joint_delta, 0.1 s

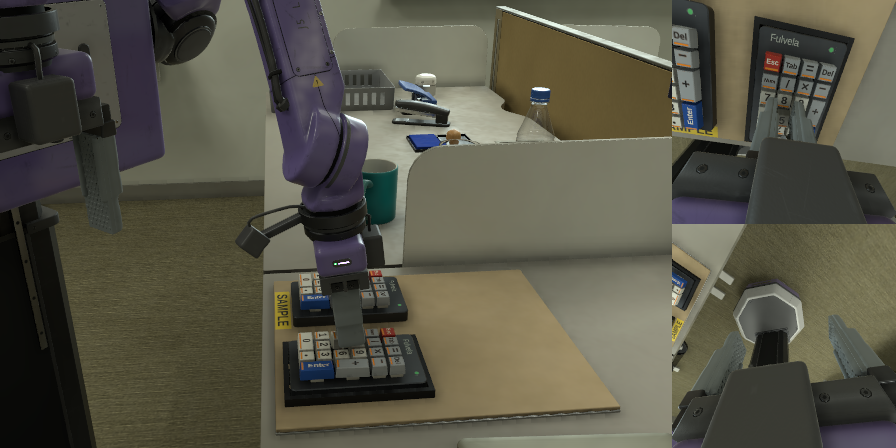R joints 152 47 47 124 -26 -92 85, 387 -175 271, 0 0 -100, 0 -100 0, 94. L joints 142 -16 16 114 -4 -26 78, 445 124 60, 9 8 -99, 64 -76 0, 16. Torso joints 690. Base. Camera 794 -404 466, -52 75 -40, 82 57 -1

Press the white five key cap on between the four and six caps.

L488504501497473507520499 B500500500
